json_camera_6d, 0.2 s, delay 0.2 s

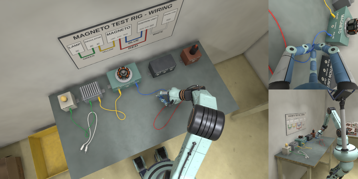R 162 42 1128, -67 7 74, -13 -99 -2, 9, tips 0 -13 145, 10 5 145, -11 7 146. Base. Camera 2003, 1 -32 -95
{"arm": {"position": [0.162, 0.042, 1.128], "rotation": [-0.732, 0.112, -0.672, -0.131, -0.991, -0.022], "gripper": 0.009, "thumb": [0.000, -0.013, 0.145], "index": [0.010, 0.005, 0.145], "middle": [-0.011, 0.007, 0.146]}, "base": [0.000, 0.000, 0.000]}

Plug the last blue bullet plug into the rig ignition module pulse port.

{"arm": {"position": [0.175, 0.013, 1.129], "rotation": [-0.788, -0.107, -0.606, 0.156, -0.987, -0.028], "gripper": 0.006, "thumb": [0.000, -0.012, 0.145], "index": [0.010, 0.005, 0.145], "middle": [-0.009, 0.005, 0.145]}, "base": [0.000, 0.000, 0.000]}
